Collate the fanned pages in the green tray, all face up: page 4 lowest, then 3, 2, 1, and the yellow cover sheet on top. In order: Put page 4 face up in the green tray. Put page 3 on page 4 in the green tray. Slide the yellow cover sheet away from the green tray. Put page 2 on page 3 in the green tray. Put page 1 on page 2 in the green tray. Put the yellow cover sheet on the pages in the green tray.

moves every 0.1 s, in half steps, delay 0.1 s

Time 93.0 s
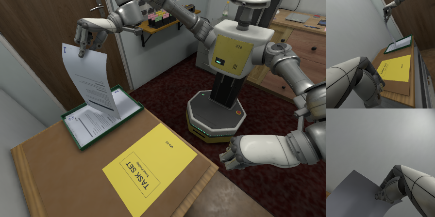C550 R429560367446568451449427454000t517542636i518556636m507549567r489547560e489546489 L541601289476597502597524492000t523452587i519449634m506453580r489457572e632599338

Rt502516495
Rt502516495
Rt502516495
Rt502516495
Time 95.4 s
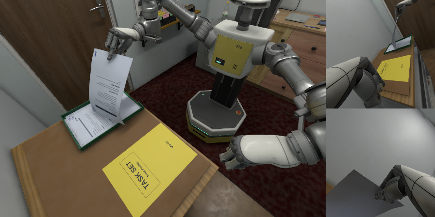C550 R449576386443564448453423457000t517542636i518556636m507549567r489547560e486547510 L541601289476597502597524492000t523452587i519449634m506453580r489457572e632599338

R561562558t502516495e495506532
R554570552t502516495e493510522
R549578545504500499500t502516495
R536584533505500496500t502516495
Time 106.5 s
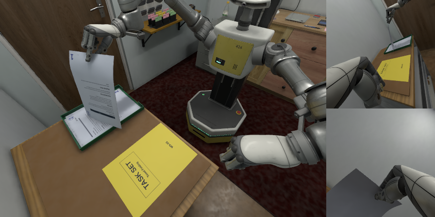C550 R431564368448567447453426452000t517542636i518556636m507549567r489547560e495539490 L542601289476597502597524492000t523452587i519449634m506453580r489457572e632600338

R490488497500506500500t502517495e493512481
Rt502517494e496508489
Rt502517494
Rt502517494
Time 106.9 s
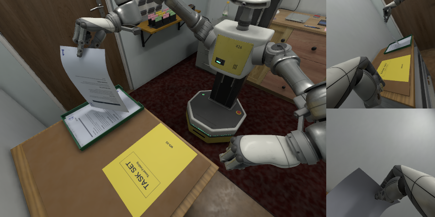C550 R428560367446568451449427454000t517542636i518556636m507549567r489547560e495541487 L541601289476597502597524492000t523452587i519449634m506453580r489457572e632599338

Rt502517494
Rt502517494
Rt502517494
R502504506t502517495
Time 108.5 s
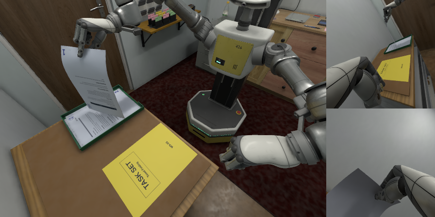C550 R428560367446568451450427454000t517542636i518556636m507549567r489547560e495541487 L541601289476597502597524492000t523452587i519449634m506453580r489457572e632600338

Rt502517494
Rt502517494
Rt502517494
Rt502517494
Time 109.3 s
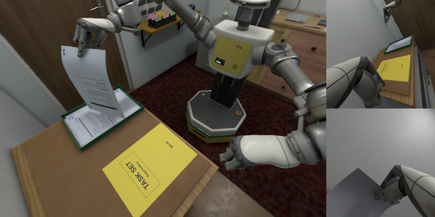C550 R428560367446568451450427454000t517542636i518556636m507549567r489547560e495541487 L541601289476597502597524492000t523452587i519449634m506453580r489457572e632600338

Rt502517494
Rt502517494
Rt502517494
Rt502517494
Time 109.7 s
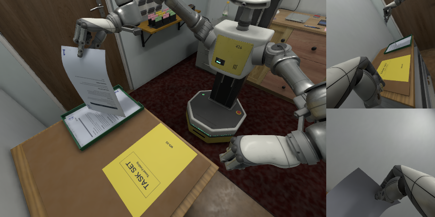C550 R428560367446568451450427454000t517542636i518556636m507549567r489547560e495541487 L541601289476597502597524492000t523452587i519449634m506453580r489457572e632600338

Rt502517494
Rt502517494
Rt502517495
Rt502517495
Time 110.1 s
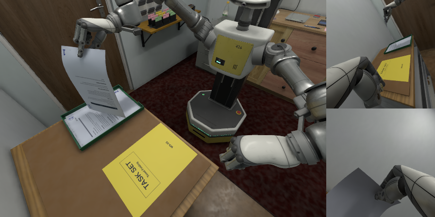C550 R428560367446568451450427454000t517542636i518556636m507549567r489547560e495541487 L541601289476597502597524492000t523452587i519449634m506453580r489457572e632600338

Rt502517495
Rt502517494
Rt502517494
Rt502517494
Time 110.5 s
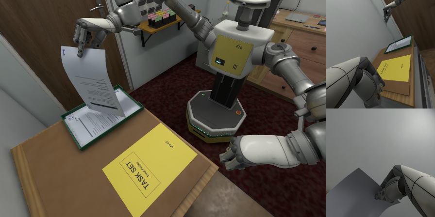C550 R428560367446568451450427454000t517542636i518556636m507549567r489547560e495541487 L541601289476597502597524492000t523452587i519449634m506453580r489457572e632600338

Rt502517494
Rt502517494
Rt502517494
Rt502517495
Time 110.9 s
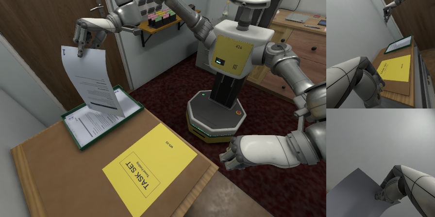C550 R428560367446568451450427454000t517542636i518556636m507549567r489547560e495541487 L541601289476597502597524492000t523452587i519449634m506453580r489457572e632600338

Rt502517495
Rt502517495
Rt502517494
Rt502517494
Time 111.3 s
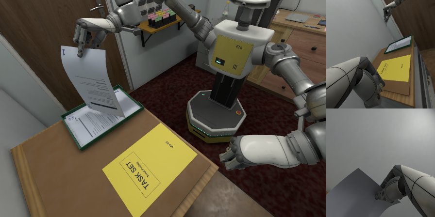C550 R428560367446568451450427454000t517542636i518556636m507549567r489547560e495541487 L541601289476597502597524492000t523452587i519449634m506453580r489457572e632600338

Rt502517494
Rt502517494
Rt502517494
Rt502517494
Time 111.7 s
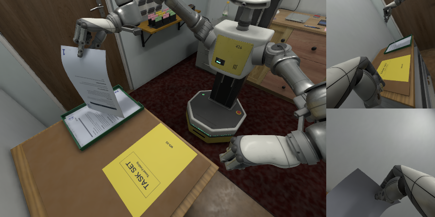C550 R428560367446568451450427454000t517542636i518556636m507549567r489547560e495541487 L541601289476597502597524492000t523452587i519449634m506453580r489457572e632600338

Rt502517495
Rt502517495
Rt502517495
Rt502517494
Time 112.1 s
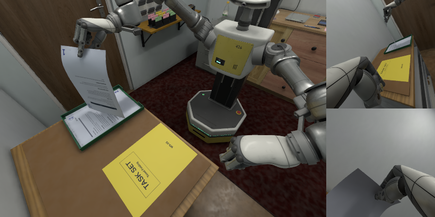C550 R428560367446568451450427454000t517542636i518556636m507549567r489547560e495541487 L541601289476597502597524492000t523452587i519449634m506453580r489457572e632600338

Rt502517494
Rt502517494
Rt502517494
Rt502517494
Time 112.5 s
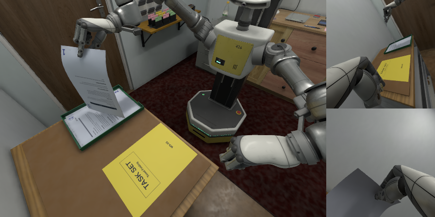C550 R428560367446568451450427454000t517542636i518556636m507549567r489547560e495541487 L541601289476597502597524492000t523452587i519449634m506453580r489457572e632600338

Rt502517494
Rt502517495
Rt502517495
Rt502517495
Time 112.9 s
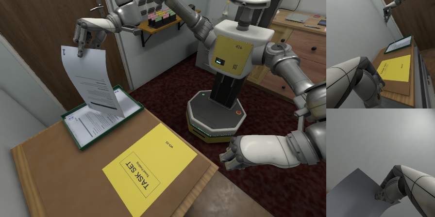C550 R428560367446568451450427454000t517542636i518556636m507549567r489547560e495541487 L541601289476597502597524492000t523452587i519449634m506453580r489457572e632600338

Rt502517494
Rt502517494
Rt502517494
Rt502517494
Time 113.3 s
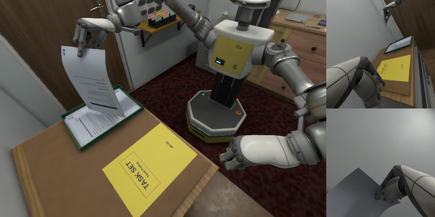C550 R428560367446568451450427454000t517542636i518556636m507549567r489547560e495541487 L541601289476597502597524492000t523452587i519449634m506453580r489457572e632600338

Rt502517494
Rt502517494
Rt502517495
Rt502517495
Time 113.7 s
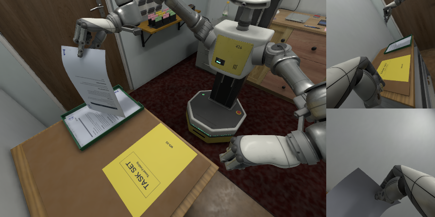C550 R428560367446568451450427454000t517542636i518556636m507549567r489547560e495541487 L541601289476597502597524492000t523452587i519449634m506453580r489457572e632600338

Rt502517495
Rt502517494
Rt502517494
Rt502517494
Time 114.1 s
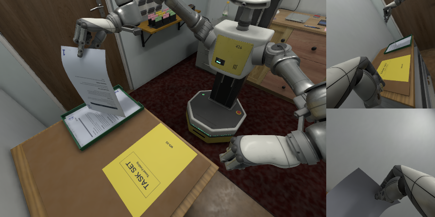C550 R428560367446568451450427454000t517542636i518556636m507549567r489547560e495541487 L541601289476597502597524492000t523452587i519449634m506453580r489457572e632600338

Rt502517494
Rt502517494
Rt502517494
Rt502517495
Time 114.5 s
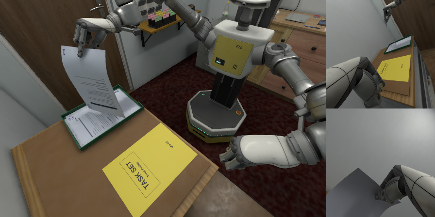C550 R428560367446568451450427454000t517542636i518556636m507549567r489547560e495541487 L541601289476597502597524492000t523452587i519449634m506453580r489457572e632600338

Rt502517495
Rt502517495
Rt502517494
Rt502517494
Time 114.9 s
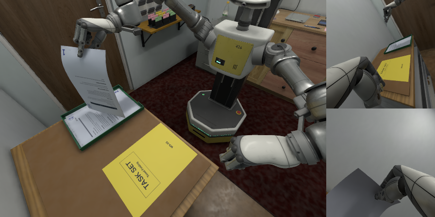C550 R428560367446568451450427454000t517542636i518556636m507549567r489547560e495541487 L541601289476597502597524492000t523452587i519449634m506453580r489457572e632600338

Rt502517494
Rt502517494
Rt502517494
Rt502517494
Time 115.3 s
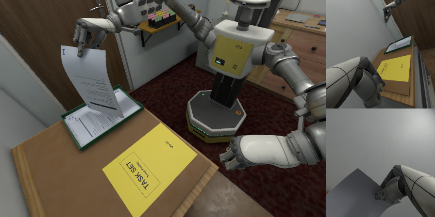C550 R428560367446568451450427454000t517542636i518556636m507549567r489547560e495541487 L541601289476597502597524492000t523452587i519449634m506453580r489457572e632600338

Rt502517495
Rt502517495
Rt502517495
Rt502517494
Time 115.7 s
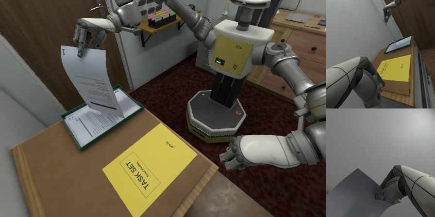C550 R428560367446568451450427454000t517542636i518556636m507549567r489547560e495541487 L541601289476597502597524492000t523452587i519449634m506453580r489457572e632600338

Rt502517494
Rt502517494
Rt502517494
Rt502517494
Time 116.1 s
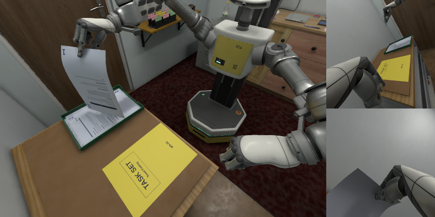C550 R428560367446568451450427454000t517542636i518556636m507549567r489547560e495541487 L541601289476597502597524492000t523452587i519449634m506453580r489457572e632600338

Rt502517494
Rt502517495
Rt502517495
Rt502517495
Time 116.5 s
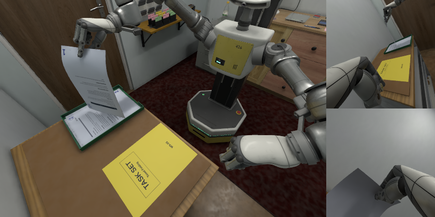C550 R428560367446568451450427454000t517542636i518556636m507549567r489547560e495541487 L541601289476597502597524492000t523452587i519449634m506453580r489457572e632600338

Rt502517494
Rt502517494
Rt502517494
Rt502517494
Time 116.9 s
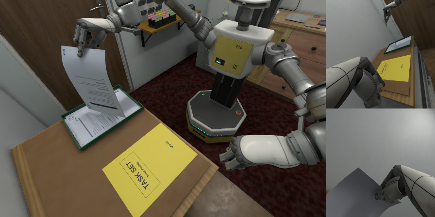C550 R428560367446568451450427454000t517542636i518556636m507549567r489547560e495541487 L541601289476597502597524492000t523452587i519449634m506453580r489457572e632600338

Rt502517494
Rt502517494
Rt502517495
Rt502517495
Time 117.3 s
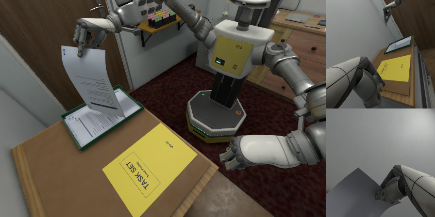C550 R428560367446568451450427454000t517542636i518556636m507549567r489547560e495541487 L541601289476597502597524492000t523452587i519449634m506453580r489457572e632600338

R503500501501502502500t502517495
R503500501503504503500t502517494
R504502500506508504500t502517494
R506504500510514509500t502517494
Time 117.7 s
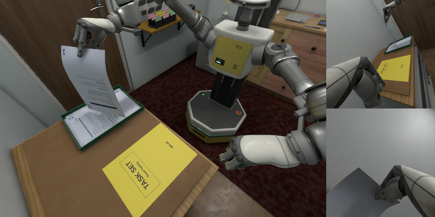C550 R428560367444568452450427454000t517542636i518556636m507549567r489547560e495540486 L541601289476597502597524492000t523452587i519449634m506453580r489457572e632600338

R506502498513520512500t502517494
R506502498516522513500t502517494
R506502498516522513500t502517495
R506500498514520514500t502517495
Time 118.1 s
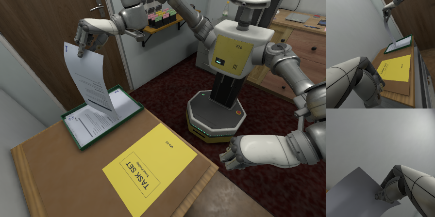C550 R429561367434567467449427454000t517542636i518556636m507549567r489547560e500538480 L542601289476597502597524492000t523452587i519449634m506453580r489457572e632600338

R504502499511518513500t502517495e514510458
R504502500508514510500t502517494
R503504501506508504500t502517494e498514479
Rt502517494
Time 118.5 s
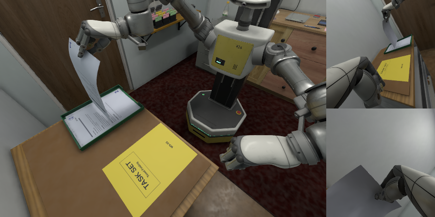C550 R429561366425563481450427454000t517542636i518556636m507549567r489547560e504538472 L541601289476597502597524492000t523452587i519449634m506453580r489457572e632600338

Rt502517494
Rt502517494
Rt502517494
Rt502517495
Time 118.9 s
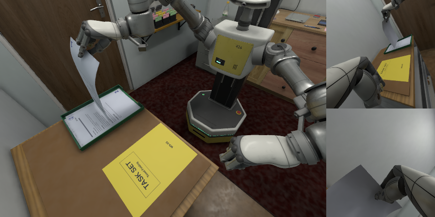C550 R429560366424563483450427454000t517542636i518556636m507549567r489547560e504539472 L541601289476597502597524492000t523452587i519449634m506453580r489457572e632600338

R500502504t502517495
Rt502517495
Rt502517494
Rt502517494
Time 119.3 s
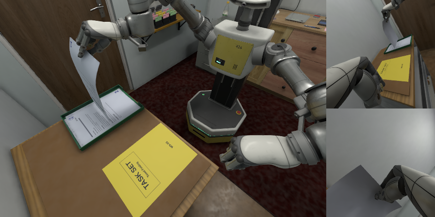C550 R429561366424563483450427454000t517542636i518556636m507549567r489547560e504539472 L542601289476597502597524492000t523452587i519449634m506453580r489457572e632600338

Rt502517494
Rt502517494
Rt502517494
Rt502517495
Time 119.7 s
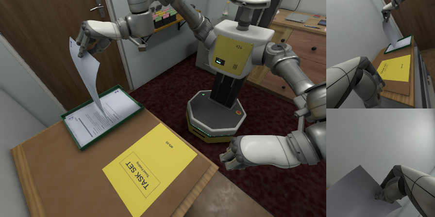C550 R429561366424563483450427454000t517542636i518556636m507549567r489547560e504539472 L542601289476597502597524492000t523452587i519449634m506453580r489457572e632600338

Rt502517495
Rt502517495
Rt502517494
Rt502517494
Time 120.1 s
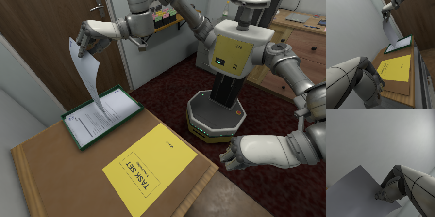C550 R429561366424563483450427454000t517542636i518556636m507549567r489547560e504539472 L541601289476597502597524492000t523452587i519449634m506453580r489457572e632600338

Rt502517494
Rt502517494
Rt502517494
Rt502517494
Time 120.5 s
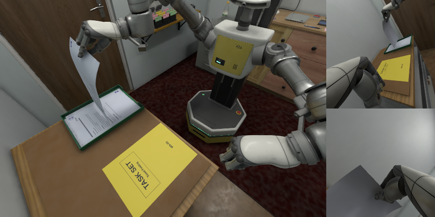C550 R429561366424563483450427454000t517542636i518556636m507549567r489547560e504539472 L541601289476597502597524492000t523452587i519449634m506453580r489457572e632600338

Rt502517495
Rt502517495
Rt502517495
Rt502517494
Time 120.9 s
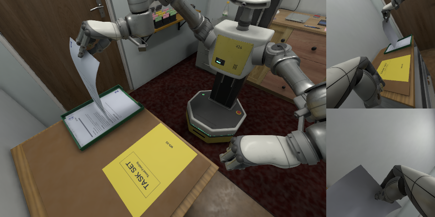C550 R429561366424563483450427454000t517542636i518556636m507549567r489547560e504539472 L542601289476597502597524492000t523452587i519449634m506453580r489457572e632600338

Rt502517494
Rt502517494
Rt502517494
Rt502517494
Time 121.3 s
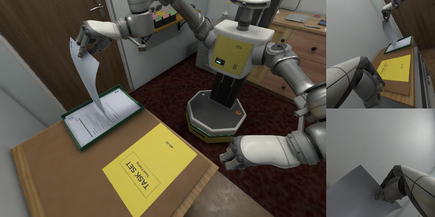C550 R429561366424563483450427454000t517542636i518556636m507549567r489547560e504539472 L542601289476597502597524492000t523452587i519449634m506453580r489457572e632600338

R501502504t502517495
R507510508498500501500t502517495
R515522518497500503500t502517495
R529534532496500506500t502517494
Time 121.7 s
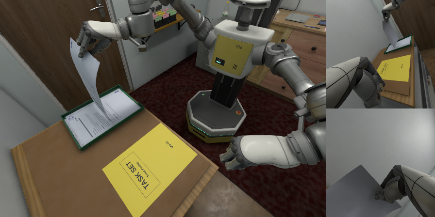C550 R430561367424563483450427454000t517542636i518556636m507549567r489547560e504539472 L541601289476597502597524492000t523452587i519449634m506453580r489457572e632600338

R544540543496500506500t502517494
R557542555t502517494
R565540563498502501500t502517494
R568542566t502517494
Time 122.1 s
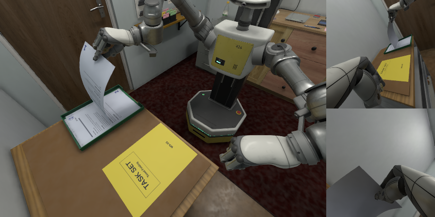C550 R440570377422559480453423456000t517542636i518556636m507549567r489547560e505533483 L542601289476597502597524492000t523452587i519449634m506453580r489457572e632599338

R567546564t502517494
R564554561t502517495
R559560559t502517495
R555568554t502517495e505494502
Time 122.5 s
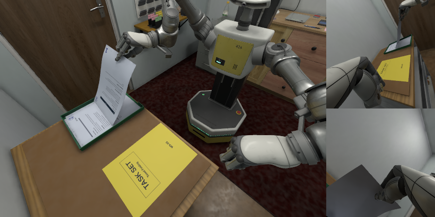C550 R455580390422559480453423457000t517542636i518556636m507549567r489547560e505530490 L542601289476597502597524492000t523452587i519449634m506453580r489457572e632599338

R548574546503502497500t502517494e505500490
R537580535505502496500t502517494
R523586521506502493500t502517494
R501584502509500490500t502517494
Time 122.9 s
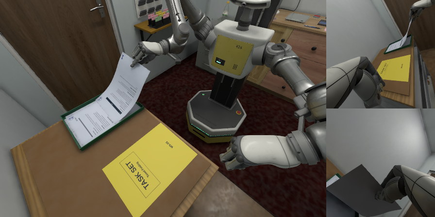C550 R463594398422560481452424456000t517542636i518556636m507549567r489547560e506531488 L542601289476597502597524492000t523452587i519449634m506453580r489457572e632600338

R479578484511500489500t502517494
R462566467512500487500t502517494
R451554457512500487500t502517495
R448542453510500488500t502517495
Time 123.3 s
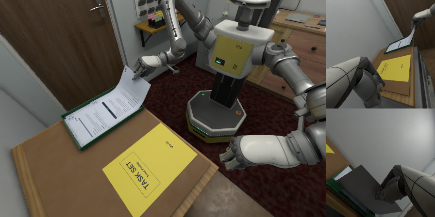C550 R460611395427567486446432451000t517542636i518556636m507549567r489547560e501538480 L541601289476597502597524492000t523452587i519449634m506453580r489457572e632600338

R449532455510500488500t502517495
R452526458510498488500t502517494
R460522462506498489500t502517494
R470514473506498493500t502517494
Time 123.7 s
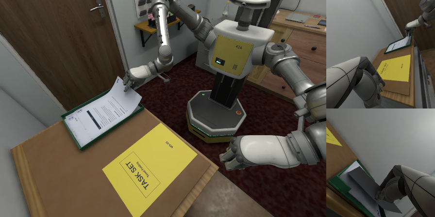C550 R448621384435575493440443445000t517542636i518556636m507549567r489547560e496547472 L541601289476597502597524492000t523452587i519449634m506453580r489457572e632600338

R481508484503498497500t502517494
Rt502517494
R498500501t502517495
R501500502500500500500t502517495
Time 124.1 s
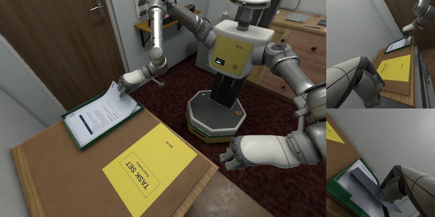C550 R445622380437577495438445443000t517542636i518556636m507549567r489547560e496548471 L541601289476597502597524492000t523452587i519449634m506453580r489457572e632600338

Rt502517495
Rt502517494
Rt502517494
R499500503501500497500t502516495
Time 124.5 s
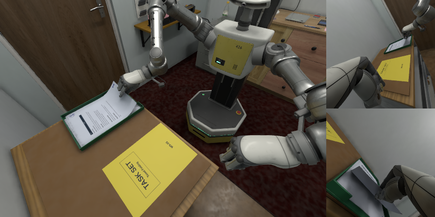C550 R445622380437577495438446443000t517542636i518556636m507549567r489547560e496548471 L542601289476597502597524492000t523452587i519449634m506453580r489457572e632600338

R499498503507500491500t499502499i500501500m500499503r500499502
R499496503513500484500t495474501i498529503m500498508r500497507e483512513
R502494506514500480500t493455498i499543501m500499507r500499507
R508496514511498479500t493457497i498544498m500498506r500498508
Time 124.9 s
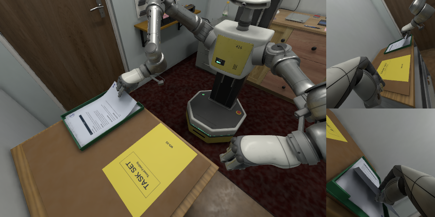C550 R445622381443582501434455440014t515529637i516572639m507547573r489545565e494549472 L542601289476597502597525492000t523452587i519449634m506453580r489457572e632600338

R522490524503494480500t496475497i500526497m500498504r500499505
R530488529495492482500m499500505
R527494515495496487500
R525500493497498493500
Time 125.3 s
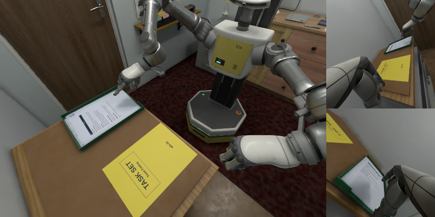C550 R450620385455589500431465436066t509495634i516608636m507546579r489544571e492547481 L542600290476597502597524492000t523452587i519449634m506453580r489457572e632600338

R537504469496496495500
R553504454493496494500
R565504445493496494500
R573504440491494493500
